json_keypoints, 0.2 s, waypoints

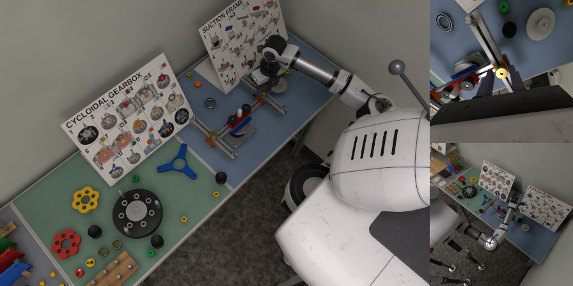R 620 -291 154, 0 0 -100, -25 -97 0, 33. Base. Camera 218 385 1227, 31 -33 -89, -71 -71 1
{"arm": {"points": [619.3, -291.1, 274.3, 626.3, -265.3, 154.3, 613.3, -316.6, 154.2]}, "base": [0.0, 0.0, 0.000]}

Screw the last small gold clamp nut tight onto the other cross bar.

{"arm": {"points": [619.2, -291.4, 274.4, 622.1, -281.6, 154.4, 617.2, -301.0, 154.4]}, "base": [0.0, 0.1, 0.000]}
